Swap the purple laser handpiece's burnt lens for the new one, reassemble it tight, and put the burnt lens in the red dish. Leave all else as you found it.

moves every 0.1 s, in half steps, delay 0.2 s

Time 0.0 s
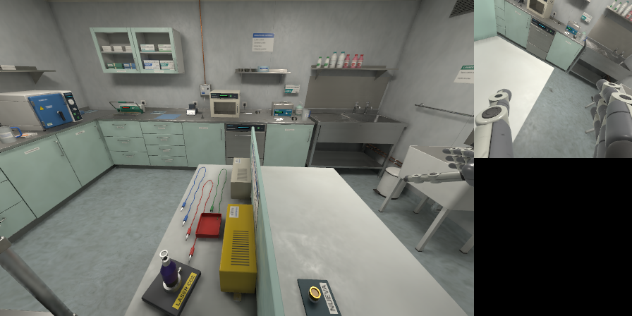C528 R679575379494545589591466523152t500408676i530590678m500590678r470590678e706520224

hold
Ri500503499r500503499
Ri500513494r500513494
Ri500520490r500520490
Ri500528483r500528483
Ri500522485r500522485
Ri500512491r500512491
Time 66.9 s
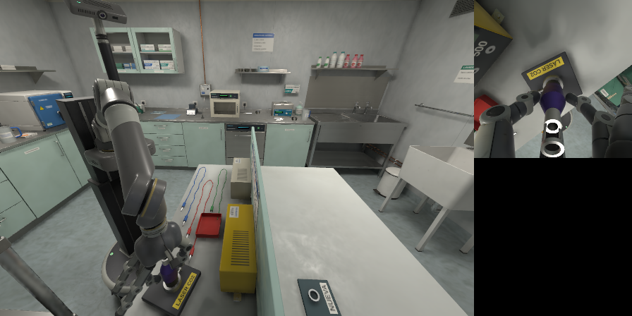C528 R448629322500600500418500443048t500463676i530625657m500534678r470624657e398517396

R498500501500576500500
R498500501500550500500t500504500m500495500
R500500500500524500500t500501500m500497499
Rt500511497i500498502m500481494r500497503
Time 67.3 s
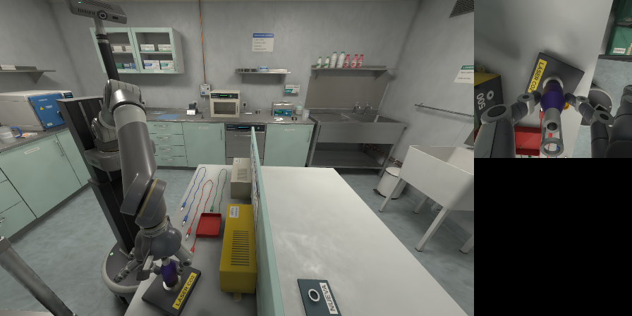C528 R448629322501600500400501505041t500466676i530625657m500531678r470624657e402519400

Rt500522493i500494505m500466487r500494505
Rt500527490i500492507m500459482r500493506
R500500500500488500500t500522492i500492506m500467486r500492506
R500500500500464500500t500520493i500492506m500470488r500492506
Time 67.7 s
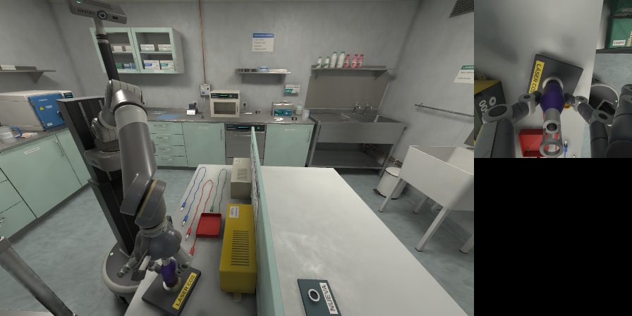C528 R448629322501600500401501511037t500468675i530621660m500528678r470621660e403519400

R500498500500438500500t500518495i500492506m500472490r500492506
R500498500500416500500t500516495i500492505m500474491r500492505
R500500500500402500500t500516496i500492505m500476492r500492505
R500500500500396500500t500515496m500477492r500492505
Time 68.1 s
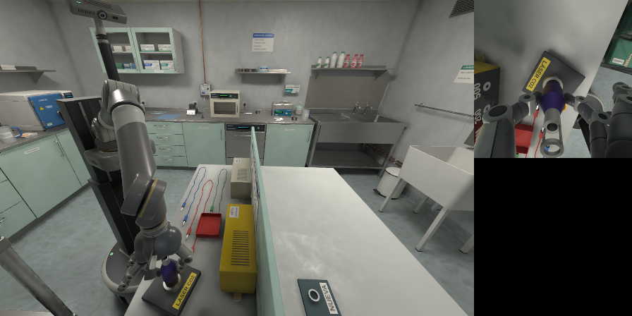C528 R448629322500600500403500477036t500468675i530612668m500528678r470611667e401519399

R500500500500396500500t500514496i500493504r500492505
R498500501500396500500m500478493r500492504
R498500501500396500500i500495503m500479493r500493503e470494477
R498500501500396500500
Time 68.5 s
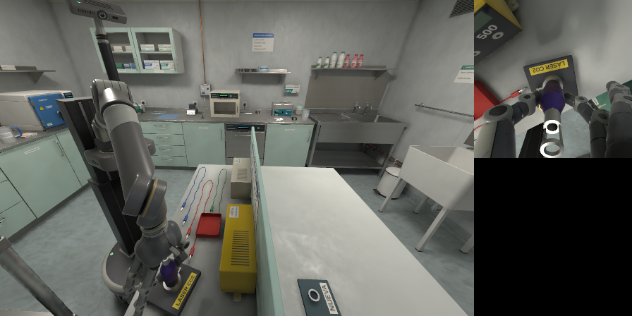C528 R448629322500600500448500414037t500468675i530603673m500528678r470602673e397518395

R498500501502396499500i500498501r500497502
R498500501500396500500t500513496r500498501
R498500501500398500500
R497500500500398500500i500499500
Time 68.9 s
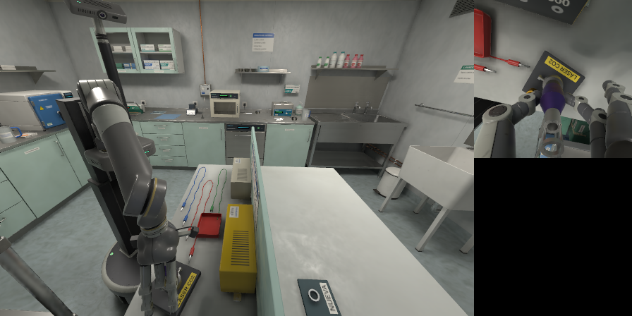C528 R448629322500600500526500403037t500468675i530599675m500529678r470596676e391517390

R497500500500396500500
R497498500500396500500
R499500498500396500500i500497501
R499500498500396500500
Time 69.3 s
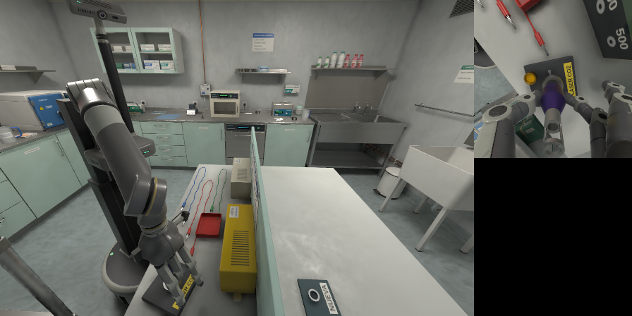C528 R448629322500600500587500451037t500468675i530598675m500529678r470595676e387517387

R499498498500396500500
R499500498500398500500
R499500498500398500500
R499498498499396498500
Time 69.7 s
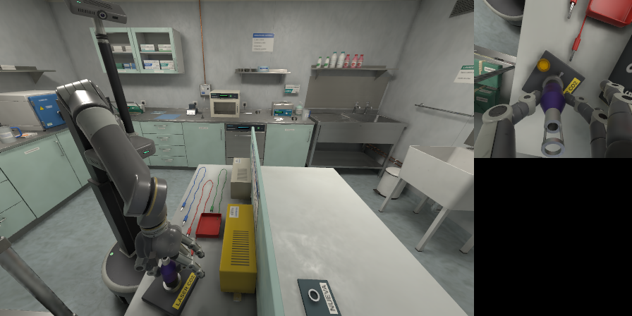C528 R448629322500600500596500528037t500468675i530595676m500529678r470595676e383518384

R499498498499404498500
R499498498500424500500
R500496500500450500500
R500494500500478500500
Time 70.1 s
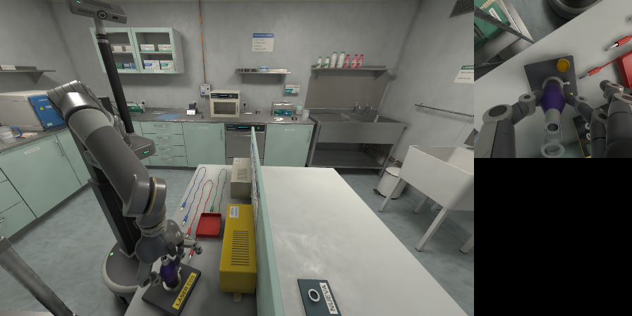C528 R448629322501600500551499586037t500468675i530595676m500529678r470595676e379519381

hold
hold
hold
R500478500e493492500
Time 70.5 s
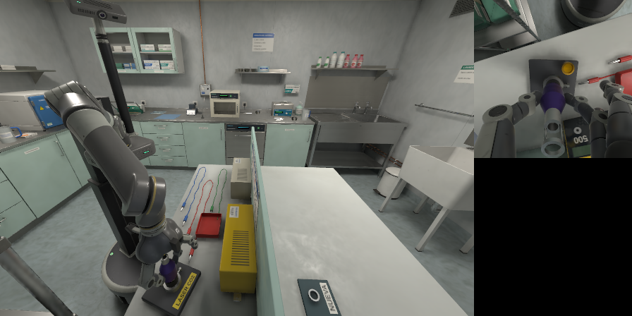C528 R448628322501600501537499593037t500468675i530595676m500529678r470595676e378520380

R500456500
R498448501500502500500
R498454507500508500500
R495470524500526503500
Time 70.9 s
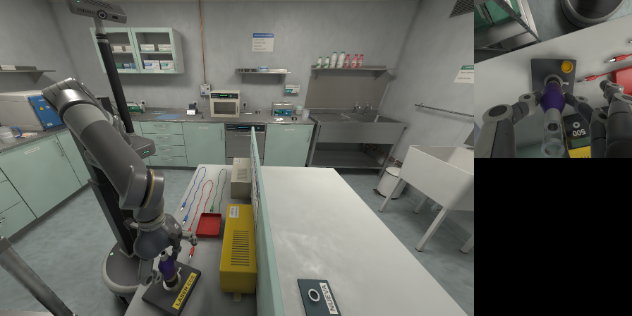C528 R448622322501600500538499593037t500468675i530595676m500529678r470595676e377518381

R491488544501546504500
R490508566501564504500e519452548
R487518575501578504500e534448565
R485526576499586506500e538456567
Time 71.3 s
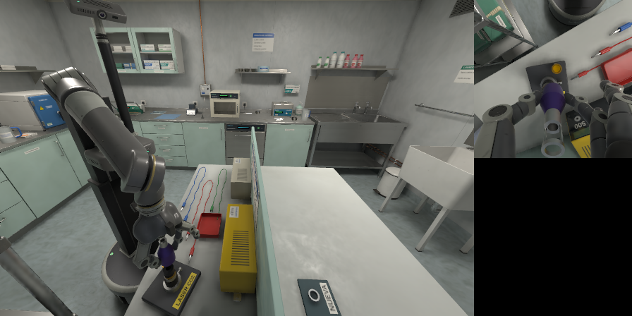C528 R447617329499600501560500580037t500468675i530595676m500529678r470595676e376511385

R483532571499588506500e531468554
R484540565500586503500e524476542
R484546562497586500500
R483554563496586498500
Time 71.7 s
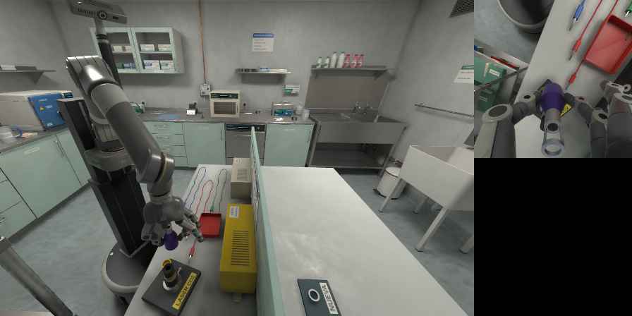C528 R444623344496600501594503535037t500468675i530595676m500529678r470595676e384501398

R483562563498586497500
R484562555499578496500
R489556541499562496500
R492542526499540498500
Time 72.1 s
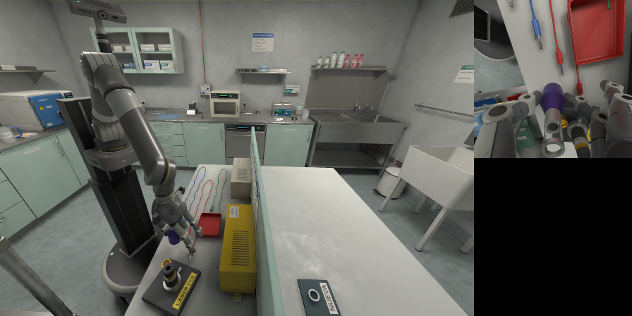C528 R440637359499600501593501462037t500468675i530595676m500529678r470595676e389498406

R494530512500518500500
R500518503500506500500t500507498m500489497
Rt500501500m500499500
Rt500499500m500502500
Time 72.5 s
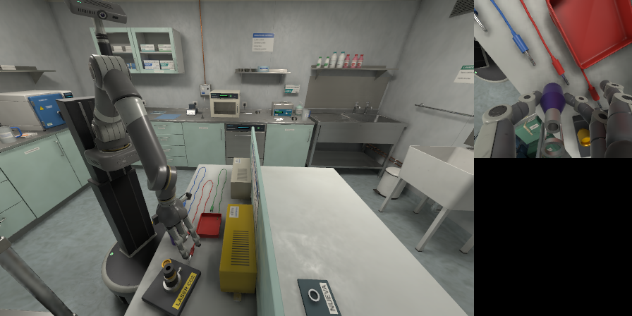C528 R438646364500600500580500440037t500468675i530595676m500529678r470595676e393500408

R500502500t500497500m500503500
hold
hold
Ri500504498m500502500r500504498
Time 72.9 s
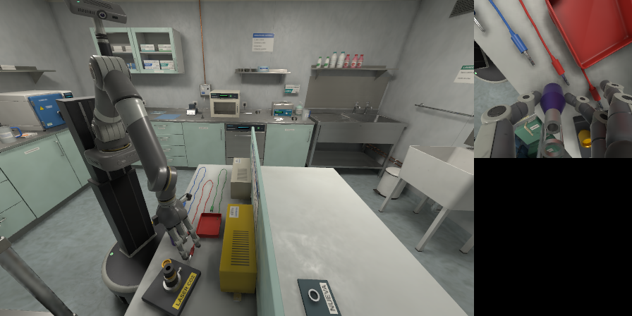C528 R438646364500600500580500439041t500466675i530595676m500531678r470595676e393500408

Ri500516492r500516492
Ri500517491r500520489
Ri500519487r500519488
Ri500515489r500513490
Rt500499501i500512491r500510492
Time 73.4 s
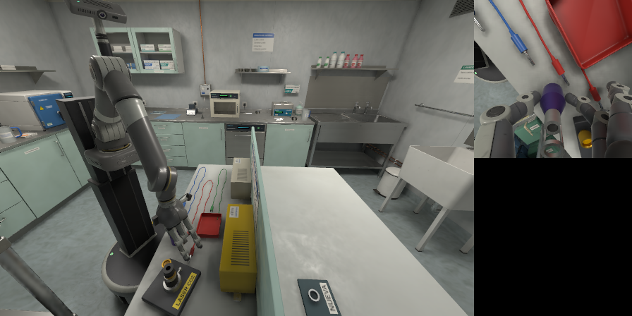C528 R438646364500600500580500440045t500465675i530608670m500533678r470608670e393501408

Rr500507494
R500488500t500493500i500503498m500507500
R500466500r500502498
R499450498
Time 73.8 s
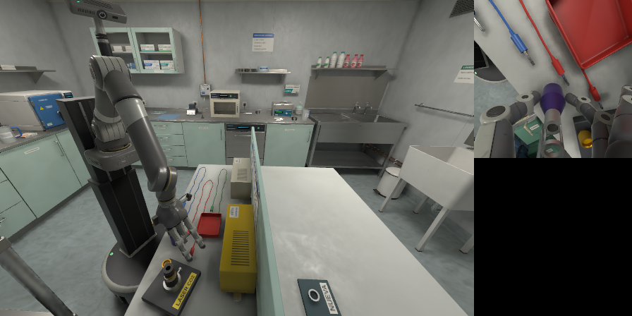C528 R438646364500600500580500440046t500464676i530623659m500534678r470622659e393501408

R496450498t500497500
R490456490498504494500i500501499
R479462476496512485500
R471464462496522475500
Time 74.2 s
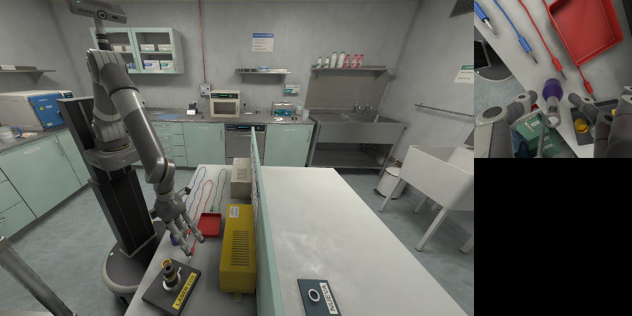C528 R438637363500600500580499440059t500458676i530624658m500540678r470624657e390495411

R473466455495532464500
R481472455495536461500t500505500m500495500
R486478458498536464500
R491482462499534466500t500505500m500495500e430494470
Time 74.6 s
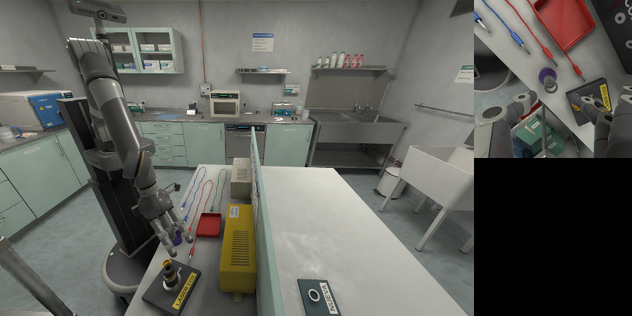C528 R434629356518598495567484428059t500457676i530623658m500540678r470624657e377488410

R497482460503534465500t500505500m500495500e432502466
R503482455509538463500t500505500m500495500e429510456
R510484447514542462500t500501500m500498500e424520447
R522484436521550461500t500505499i500499500m500493498r500498502e427534437
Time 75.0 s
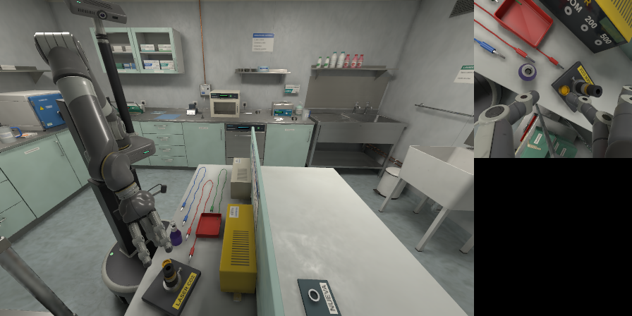C528 R432624347541590486539469413049t500462676i530623658m500535678r470624657e361486404

R536484428529554458500t500501500i500501498m500499500r500501500e436546433
R548488428531552461500t500505499i500501499m500492498r500498502e463552438
R553496437530544467500t500500501i500505496m500501501r500500499
R544502459523530475500i500503497m500502501
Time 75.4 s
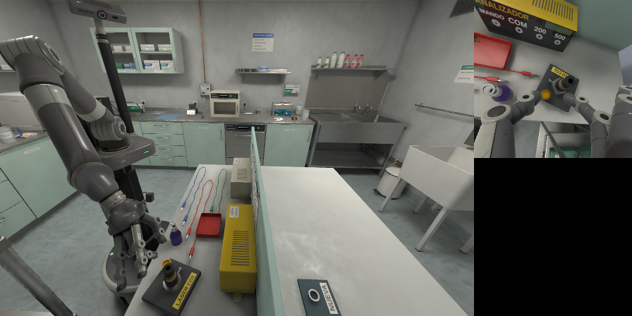C528 R437620333559579480496478402040t500466675i530620661m500529677r470624657e348492392

R527506477512518483500i500504496r500504496
R514504489506510491500r500503497
R506502495r500503497
R504500499500500497500r500503497
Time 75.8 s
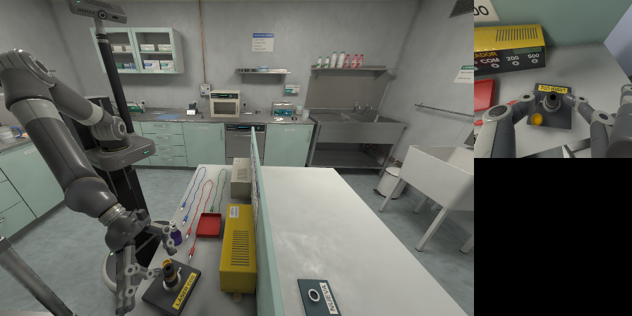C528 R445620324567571478471497404040t500466676i530622659m500530678r470620661e345501383

Rr500503497
Rr500503497
Rr500506495
hold
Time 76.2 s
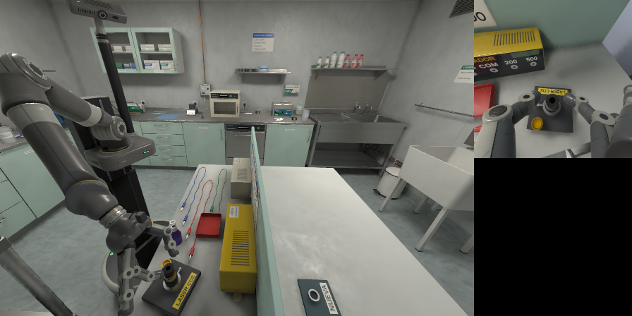C528 R447621323568570478469500405041t500466676i530624657m500531678r470619662e344503381

Rr500508493
Rr500503497
hold
R500504500
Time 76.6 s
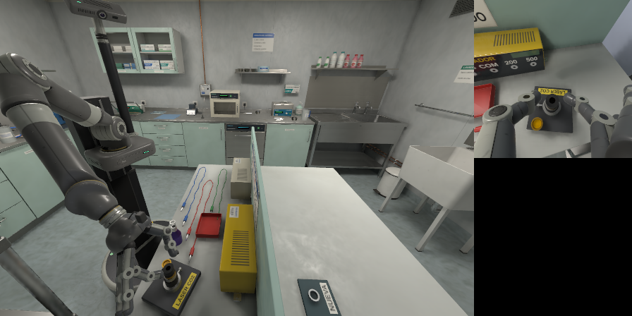C528 R446621323568569478469500405041t500466676i530624657m500531678r470624658e343503381

R503522500501500502500
R503540500t500502500m500499500
R501548502t500505499i500498502m500494499r500498502
R497542500i500501500m500496500r500501500
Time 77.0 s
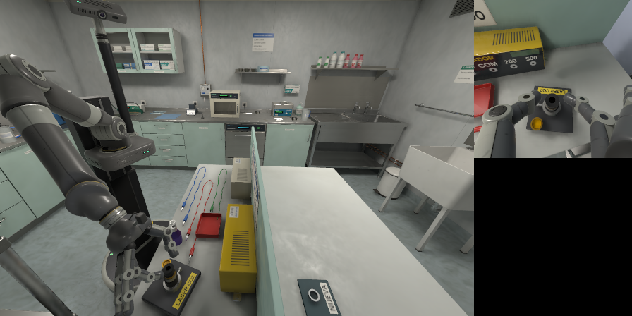C528 R447623323568570478469500405041t500466676i530624657m500531678r470624657e344504380

R497526500t500506500m500495500
R500510500t500505500m500496500
R501502502498500501500t500505500m500495500
Rt500502500m500498500
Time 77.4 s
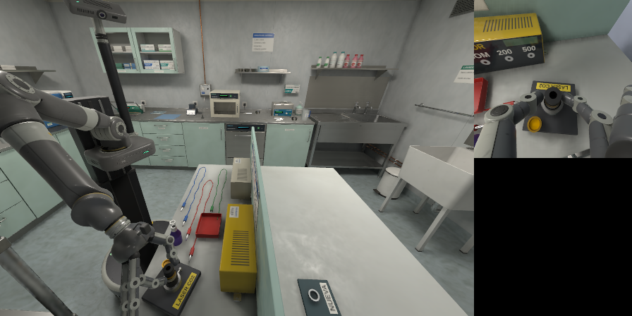C528 R447631323568570478469501405032t500471676i530625657m500526678r470625657e338514373

Rt500504499i500499501m500493498r500498501
Rt500508497i500495504m500487495r500494505
R500496500t500509497i500491508m500486495r500491507
R499484498t500510497i500492507m500486496r500493506
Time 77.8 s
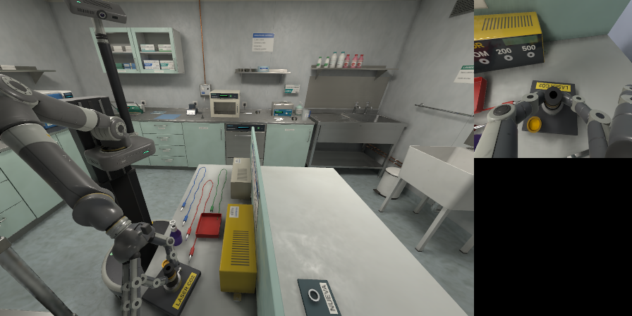C528 R447632323568570478469500405027t500474676i530624658m500524678r470623658e337515373

R492472499i500492506m500486496r500495504
R472478499i500492505r500497502
R450496493500496497500
R438526482500494497500
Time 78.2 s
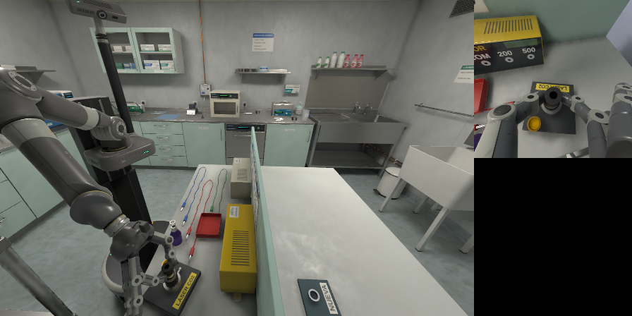C528 R446628323568570478469500405024t500475676i530614666m500522678r470611668e339510375

R443550475500492500500
R465560481501492502500
R486558488501494502500
R495544494i500505497r500502499
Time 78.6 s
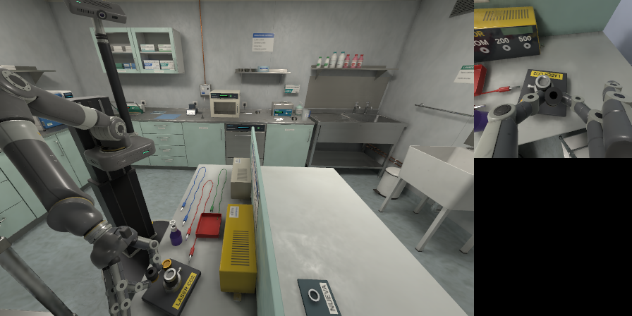C528 R434633319569570480472500404024t500475676i530603673m500522678r470606671e335512375

R497526500t500506498i500504498m500490497r500501499
R498510501t500502499i500501499m500497499
Rt500499500i500498501m500501500r500499500
Rt500498500i500497502m500502500r500498502
